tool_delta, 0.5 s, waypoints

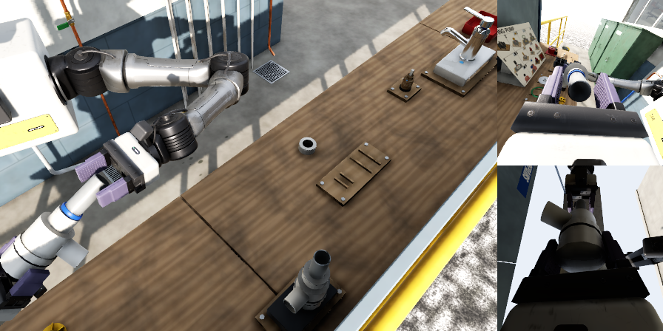R -389 615 258, 69 -47 56, -62 1 78, 67. L -268 528 358, -71 -7 -70, -69 -15 71, 54. Base. Camera 901, 0 80 60, 100 0 0

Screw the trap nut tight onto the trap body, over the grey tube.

R500500500500500497492 L515497450500499500500 B500500500
